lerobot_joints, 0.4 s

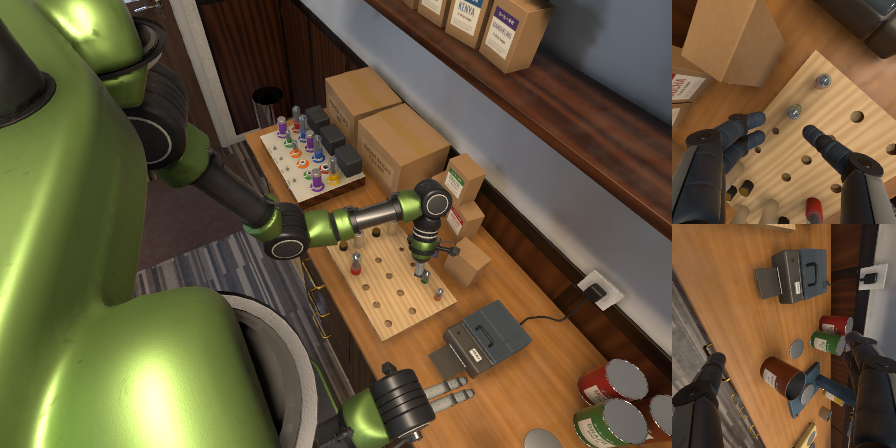R joints 5 -29 141 0 -109 0, 362 -249 206, 68 -7 -73, 73 -8 68, 126, tips 0 -75 146, 12 74 147, -12 74 147. L joints -14 19 81 28 -109 53, 577 57 122, 28 -1 -96, -78 -58 -23, 40, tips 0 29 146, 12 -28 147, -12 -28 146. Torso joints 781. Base. Camera 143 -291 996, 25 53 -81, 90 -44 -2
{"right_j1.pos": 5.5, "right_j2.pos": -29.3, "right_j3.pos": 140.9, "right_j4.pos": 0.0, "right_j5.pos": -108.8, "right_j6.pos": 0.4, "right_grip.pos": 100, "right_thumb_x.pos": 0.0, "right_thumb_y.pos": -74.9, "right_thumb_z.pos": 145.6, "right_index_x.pos": 11.5, "right_index_y.pos": 73.7, "right_index_z.pos": 146.7, "right_middle_x.pos": -11.5, "right_middle_y.pos": 73.7, "right_middle_z.pos": 146.7, "left_j1.pos": -13.9, "left_j2.pos": 19.0, "left_j3.pos": 80.8, "left_j4.pos": 27.5, "left_j5.pos": -109.3, "left_j6.pos": 53.2, "left_grip.pos": 32, "left_thumb_x.pos": 0.0, "left_thumb_y.pos": 29.2, "left_thumb_z.pos": 145.7, "left_index_x.pos": 11.5, "left_index_y.pos": -28.2, "left_index_z.pos": 146.9, "left_middle_x.pos": -11.5, "left_middle_y.pos": -27.6, "left_middle_z.pos": 146.3, "t1.pos": 781.3, "forward.pos": 0.0, "left.pos": 0.0, "turn_left.pos": 0.0}

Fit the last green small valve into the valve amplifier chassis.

{"right_j1.pos": 5.5, "right_j2.pos": -29.4, "right_j3.pos": 141.0, "right_j4.pos": 0.0, "right_j5.pos": -108.7, "right_j6.pos": 0.4, "right_grip.pos": 100, "right_thumb_x.pos": 0.0, "right_thumb_y.pos": -74.8, "right_thumb_z.pos": 145.6, "right_index_x.pos": 11.5, "right_index_y.pos": 73.6, "right_index_z.pos": 146.8, "right_middle_x.pos": -11.5, "right_middle_y.pos": 73.6, "right_middle_z.pos": 146.8, "left_j1.pos": -15.0, "left_j2.pos": 27.8, "left_j3.pos": 65.5, "left_j4.pos": 29.9, "left_j5.pos": -110.4, "left_j6.pos": 61.8, "left_grip.pos": 31, "left_thumb_x.pos": 0.0, "left_thumb_y.pos": 29.1, "left_thumb_z.pos": 145.7, "left_index_x.pos": 11.5, "left_index_y.pos": -28.1, "left_index_z.pos": 147.0, "left_middle_x.pos": -11.5, "left_middle_y.pos": -27.7, "left_middle_z.pos": 146.2, "t1.pos": 781.3, "forward.pos": 0.0, "left.pos": 0.0, "turn_left.pos": 0.0}
